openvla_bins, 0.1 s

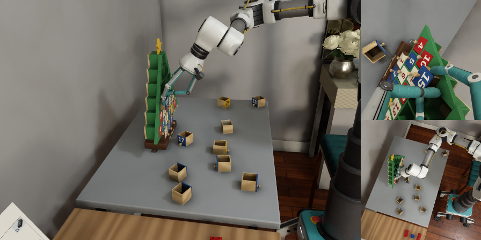R -42 -70 1111, -49 72 49, -85 -51 -9, 44, tips 0 30 179, 25 12 201, -25 12 202. Camera 653, -5 -88 -47

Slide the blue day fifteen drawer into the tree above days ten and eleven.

128 128 128 128 128 128 42 128 128 128 128 128 128 128 128 128
